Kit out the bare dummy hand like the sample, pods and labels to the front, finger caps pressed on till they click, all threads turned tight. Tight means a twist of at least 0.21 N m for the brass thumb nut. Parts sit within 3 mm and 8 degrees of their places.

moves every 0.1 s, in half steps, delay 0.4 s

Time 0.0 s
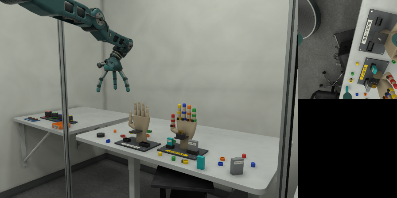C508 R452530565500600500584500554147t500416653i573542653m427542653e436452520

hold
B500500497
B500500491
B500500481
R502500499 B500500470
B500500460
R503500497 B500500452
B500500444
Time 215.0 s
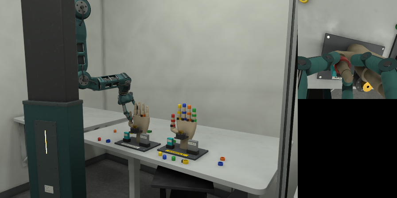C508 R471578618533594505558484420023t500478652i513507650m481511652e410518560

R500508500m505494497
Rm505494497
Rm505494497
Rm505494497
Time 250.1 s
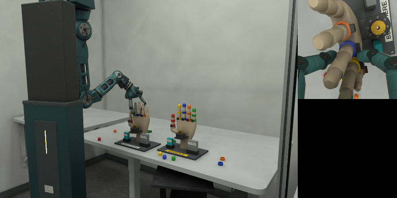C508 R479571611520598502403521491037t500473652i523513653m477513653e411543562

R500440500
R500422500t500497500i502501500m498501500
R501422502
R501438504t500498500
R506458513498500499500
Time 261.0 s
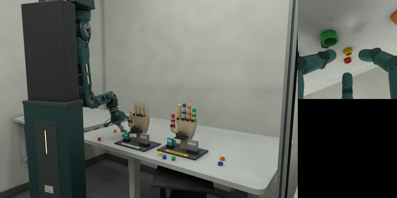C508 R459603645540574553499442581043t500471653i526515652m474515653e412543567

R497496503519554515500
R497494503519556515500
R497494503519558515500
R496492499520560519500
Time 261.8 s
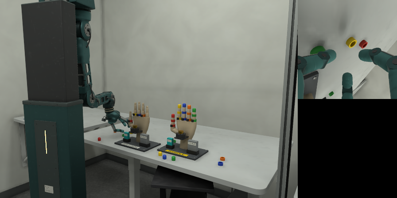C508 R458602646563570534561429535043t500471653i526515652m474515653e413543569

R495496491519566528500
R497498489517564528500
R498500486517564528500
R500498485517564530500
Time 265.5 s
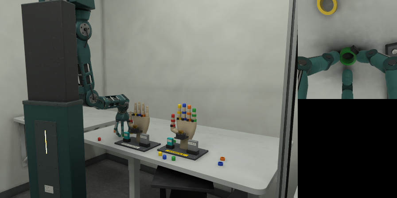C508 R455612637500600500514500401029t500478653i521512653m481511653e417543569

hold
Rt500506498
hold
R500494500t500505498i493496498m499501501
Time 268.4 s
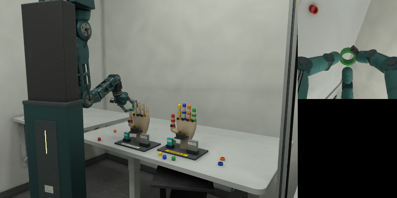C508 R474566644563552557546415526025t500478653i521512653m485508651e412543564

R536464481462446470500i492496497m505497498
R537466476460448472500t500506498i491495497
R535470471457450475500
R533474465456450478500i493496497
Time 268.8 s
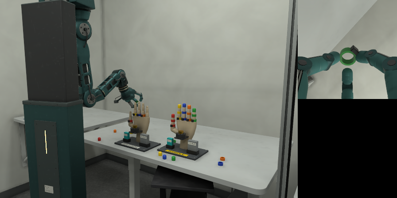C508 R481558643549551570509417555026t500478652i520512653m484509651e415543567

R531478457452450481500t500504499i494497498m498501501
R526484448449452484500t500503499i496498498m497502502
R522490441447454489500t500503499m496502502
R516494435446454493500t500502499i497499499m497502501
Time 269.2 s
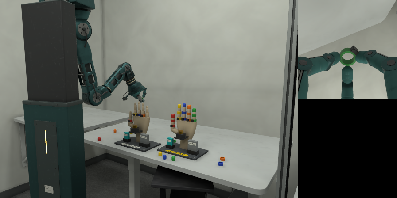C508 R488551638534563570470437571021t500479652i520511653m489507649e423541573

R512498429445454498500
R508500422444456502500i498499499m498501501
R506502423447460505500t500503499i496498498m501500500
R504504430452464508500t500505498i494497497m502499499
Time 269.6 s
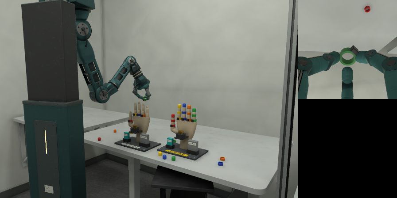C508 R493548627520582554439467572024t500478653i520512653m486508651e432539578

R501506441459470508500m503498498
R499510454469478507500i494497498
R499516469478486504500t500506498i493496498m503498499
R499522484t500507498i492496497
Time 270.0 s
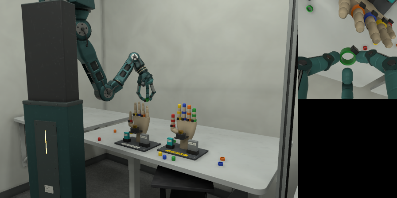C508 R495548611507597524419492558026t500478653i520512652m484509652e437536580

R498520494496496501500
Rt500505498i493496497
R501504502t500504498i494497498m498501501
Rt500503498i496498498m497502501
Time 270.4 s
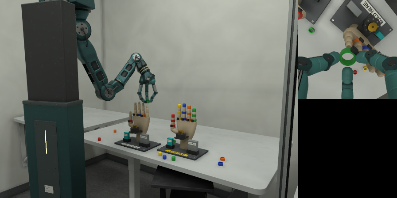C508 R495550601500600501410500544023t500478652i520512652m487507650e438536580

R500500500t500502499i496498499m496502502
R500506500500504500500i497499499m497502501
R500520500500508500500t500505499i494497498m501500500
R500530500500508500500i493496497m503499499
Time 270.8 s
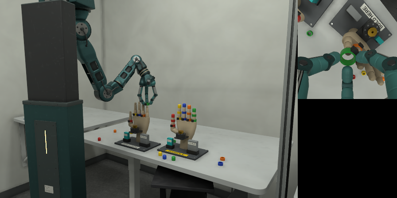C508 R495553600500600500410500543022t500479653i520512652m489507650e437537579

R500532500t500505498
R500530500i494497498m501500500
R500530500t500503498i496498498m498501500
R500524500t500502499i496498499m497502501
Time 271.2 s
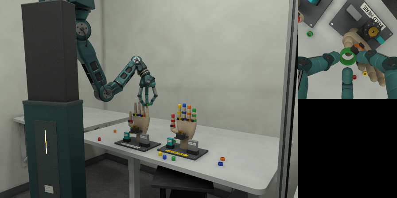C508 R495555600500600500411500545025t500478653i520512653m485509651e436537578

R500512500i497498499
Rt500505499i494497498m501499500
Rt500506498i491495496m504498498
hold
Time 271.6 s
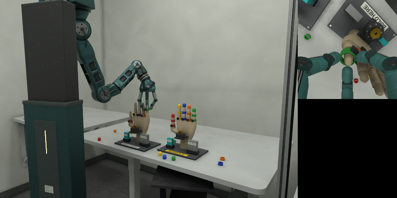C508 R495561600500600500411500547023t500479652i520512653m487507651e433538576

R498502501t500504498i494497497m501500499
Rt500503499i495498498m498501501
R498506499i496498499
R499508498t500505498i494497498m499500500
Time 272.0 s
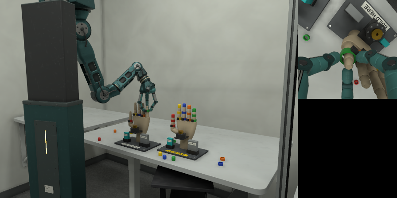C508 R495563600500600500411500547023t500479653i520512653m487508651e433539576

R500512500
R500512500
R500512500
R500512500i493496497m501499500
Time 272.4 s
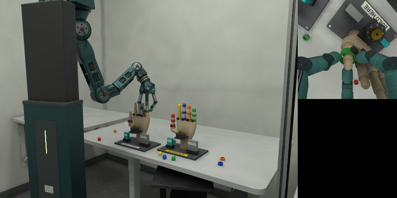C508 R495564600500600500411500547023t500478653i520512652m487508650e432539576

R500512500t500505498
R500512500
R500512500
R500512500
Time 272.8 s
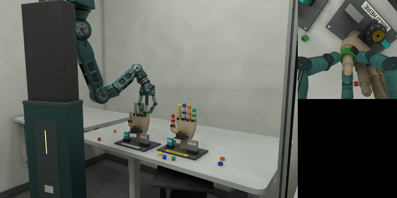C508 R495566600500600500411500547023t500479652i520512652m487508650e431539575

R500512500t500504499i494497498m499501501
R500510500
R500506500
Rt500503498i496498498m498501500
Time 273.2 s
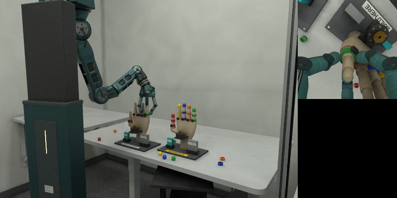C508 R495569600500600500411500547022t500479652i520512652m488507650e430540574

Rt500503499i496498499m498501501
Rt500502499i497499499m497501501
Ri498499499m499501500
Rt500501500i499500500m501500500
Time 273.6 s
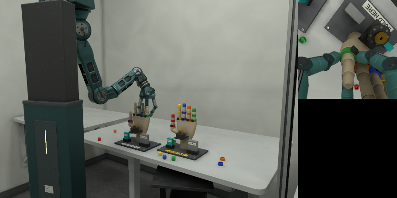C508 R495571600500600500411500547023t500478653i520512652m487507651e430540574

Rt500499500i501500500
Rm500500499
Rt500498500i502501500m498501500
Rt500497500i502501500m497502500
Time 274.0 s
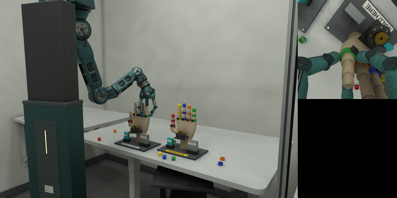C508 R495571600500600500411500547025t500478653i521512653m485509651e430540574

Rt500496500i503502500m496502501
Ri502501500m495503501
Ri500500499m495503501
Ri499500500m495503501
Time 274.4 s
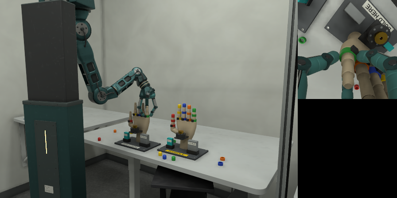C508 R495571600500600500411500547028t500476653i522513653m485509651e430540574

hold
hold
R500486500
R500470500
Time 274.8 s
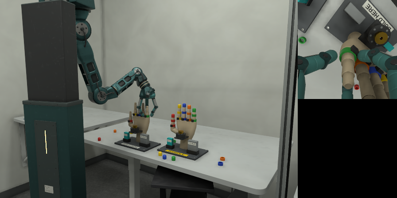C508 R495571600500600500411500547036t500473653i524514652m479512652e430540574

R500448500
R498432501
R500426500
R501434502
R504452507498498501500
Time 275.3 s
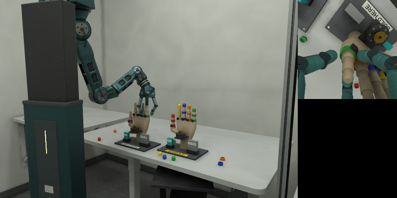C508 R495568600500600500411500547037t500473653i523514653m477513652e431540575

R507468517498492501500
R510486533494484502500
R514498546492476502500
R515512564490466503500
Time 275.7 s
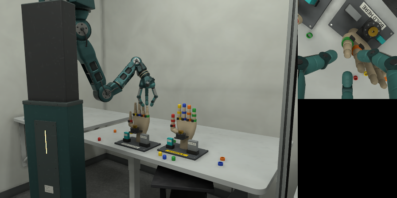C508 R495554600500600500412500547037t500473653i523514653m477513652e436537579

R511526578491458505500
R502546591491452505500
R492564598493446504500
R480576600497446505500
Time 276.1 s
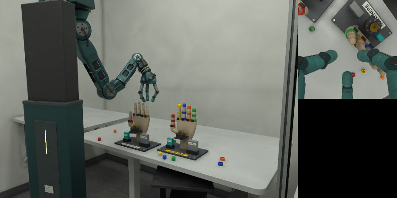C508 R497550606500600496407501537037t500473653i523514653m477513652e440534584

R471582597499448504500
R467586591501452504500
R464590588503454503500
R464590588507458504500
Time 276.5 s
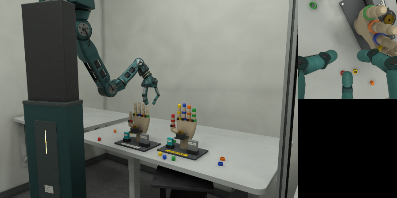C508 R498559623498599489400499505037t500472653i523514653m477513652e440532590

R461588587511460503500
R462586580515464500500
R461582572516468499500
R465572557515476500500
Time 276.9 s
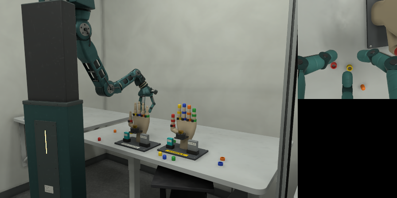C508 R491576642499599487405495470037t500472653i523514653m477513652e436532594

R474560539513484500500
R485544521508490500500
R494528508504496501500
R499514502
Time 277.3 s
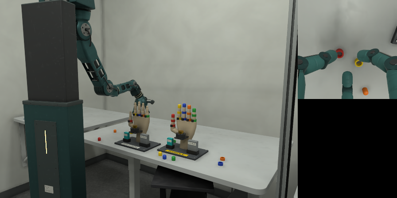C508 R483593659500600494416497446037t500472653i523514653m477513652e433532597

hold
hold
hold
R498510499
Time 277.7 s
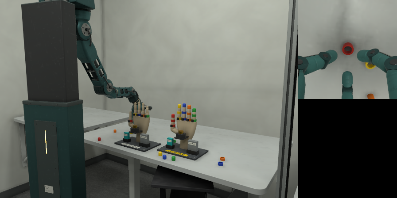C508 R479603665500600500421500439037t500472653i523514653m477513652e433531599

R496520499
R496532499
R498536501
R500530500
R500518500
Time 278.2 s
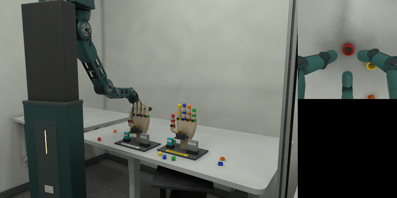C508 R479604665500600500420500439037t500472653i523514653m477513652e433531599

R500510500
hold
R500500500
Rt500504500i497498500m502499501
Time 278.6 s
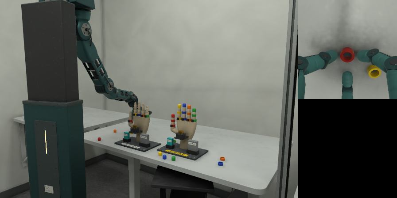C508 R479611665500600500420500439037t500472653i523514653m477513652e434529601

Rt500506500i495497500m504498501
Rt500506500m504497500
hold
Rt500505498i495497497m506497497
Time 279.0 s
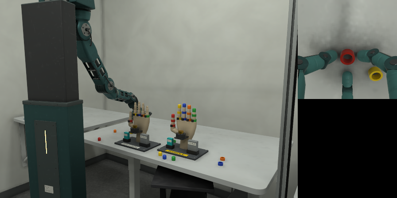C508 R479612665500600500420500439037t500473653i523513653m477513652e434529601

Rt500506497i492496496m507496496
Rt500503498i495497498m504498498
Rt500503499m501499500
hold
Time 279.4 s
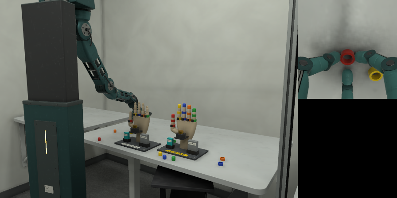C508 R479612665500600500420500439027t500479653i519511653m481511653e434529601

hold
hold
R500492500m501499500
R499482498t500504498i495497498
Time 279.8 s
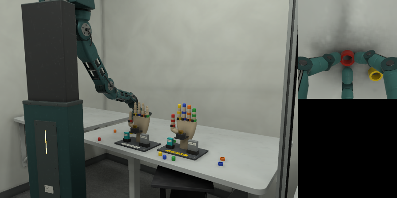C508 R479612665500600500420500439022t500479652i518510652m486508650e434529601

R503464491496504499500
R506446479492512500500
R511426459489526499500
R510414436486538496500t500505498i494496497m501499499
R506408423486542494500i493496497m502499499
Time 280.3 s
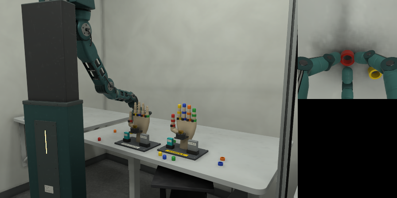C508 R479610665500600500420500439021t500479652i518510652m486508651e433530600

R499406421489542493500t500506498i492496497m502499499
R490410417494544495500m502499499
R480410414499546496500
R472412412503548497500
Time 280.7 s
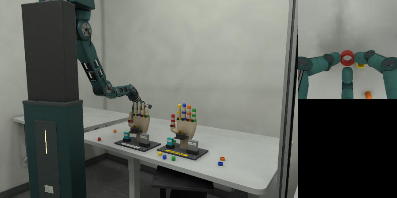C508 R481596657501600494412498453021t500480652i518510652m487508650e431533595

R466412414506548498500
R463422426508544500500
R465434439509538502500
R471456452507530502500
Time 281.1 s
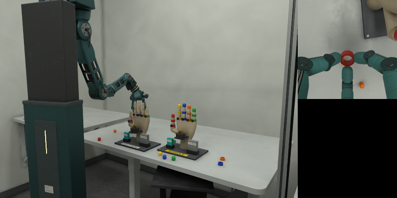C508 R479578640502599490402500482019t500480652i518510652m489506649e427537588

R479476465507522502500
R487506479504512501500
R495526491500506500500
R499534498
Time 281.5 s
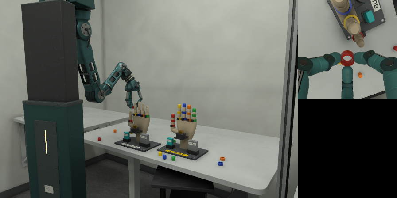C508 R472561624501600496401501513018t500480652i518510652m489506649e424539582

R500530500
R500520500
hold
hold
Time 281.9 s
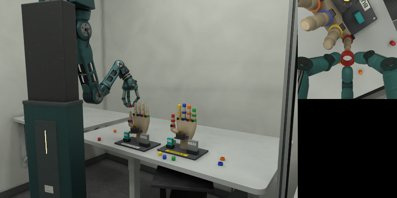C508 R469561619500600500403500524018t500480652i518510652m489506649e422541578

hold
hold
R501502502
R501504502
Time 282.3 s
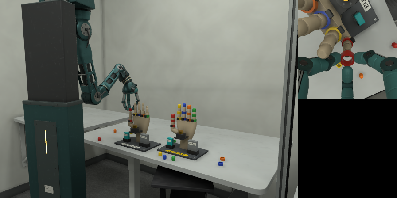C508 R469565619500600499403500524018t500480652i518510652m489506649e420541576

R501508502
R500510500
R500512500
R500512500
R500512500
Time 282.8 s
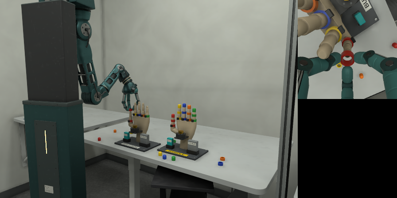C508 R469566620500600499403500524018t500480652i518510652m489506649e420541576

R500512500
R500512500
R500512500
R500512500
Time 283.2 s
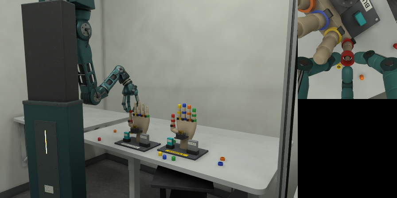C508 R469568620500600499403500524018t500480652i518510652m489506649e420541575

R500512500
R500512500
R500512500
R500512500
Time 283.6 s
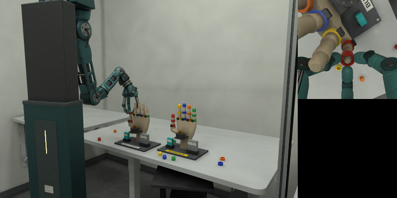C508 R469571620500600499403500524018t500480652i518510652m489506649e419542574

R500512500
R500512500
R500510500
R500506500
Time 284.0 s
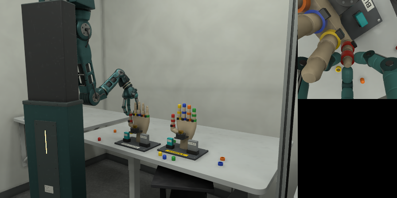C508 R469573620500600499403500524018t500480652i518510652m489506649e419542574

hold
hold
hold
Rt500503499i496498498
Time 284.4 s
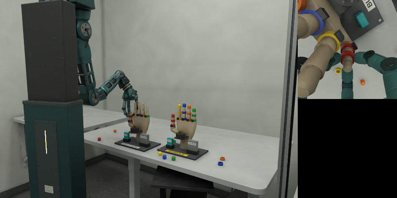C508 R469576620500600499403500524018t500480652i518510652m489506649e418542573

Rt500501500i499500500
Rt500499500i501500500m499501500
Rt500498500i501501500m498501500
Rt500498499i502501499m497502500
Rt500497499m497502500
Rt500498500i502501500
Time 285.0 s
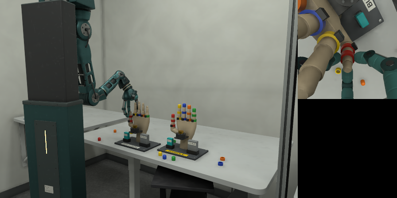C508 R469576620500600499403500524020t500479653i519511653m489506649e418542573

Rm495503502
Rm494503503
hold
Rm496502501
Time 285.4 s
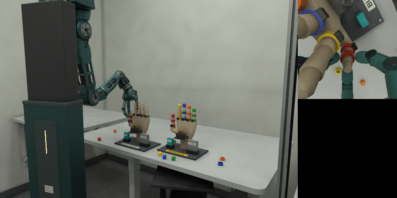C508 R469576620500600499403500524025t500476652i520512652m486508649e418542573

Rm498501501
hold
R500492500m499501500
R500476500m499500500
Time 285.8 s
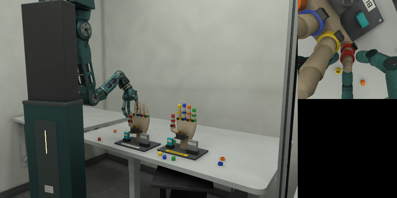C508 R469576620500600499403500524031t500475652i521512652m480511652e418542573

R500454500
R500432500
R500426500t500497500i503501500m497501500
R500434500502500501500
R509450502509504503500
